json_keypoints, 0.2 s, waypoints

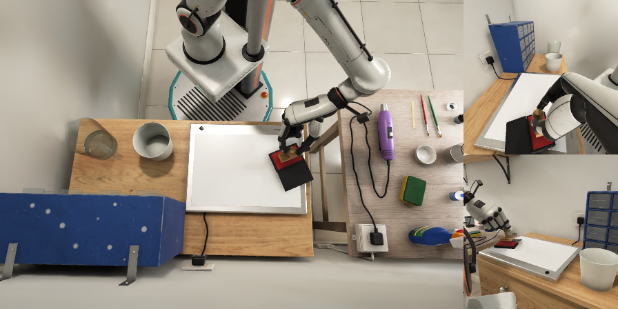R 154 540 124, 46 34 -82, 60 -80 1, 11, tips 21 44 176, 22 89 178, 10 64 89, -15 61 79, -31 59 72. Camera 443 561 944, -16 -17 -97, -72 69 0
{"arm": {"points": [98.9, 498.9, 222.1, 145.2, 552.0, 123.7, 163.8, 527.2, 124.0], "thumb": [21.4, 43.9, 176.2], "index": [21.9, 88.7, 177.8], "middle": [9.6, 63.9, 88.8], "ring": [-14.7, 61.0, 79.3], "little": [-31.3, 59.4, 72.0]}}

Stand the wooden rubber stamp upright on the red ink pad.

{"arm": {"points": [96.9, 498.0, 218.9, 145.6, 546.4, 120.0, 157.6, 530.4, 120.1], "thumb": [22.6, 58.7, 172.1], "index": [24.0, 75.0, 173.6], "middle": [9.5, 63.2, 88.6], "ring": [-15.1, 61.5, 79.0], "little": [-30.3, 58.5, 72.8]}}
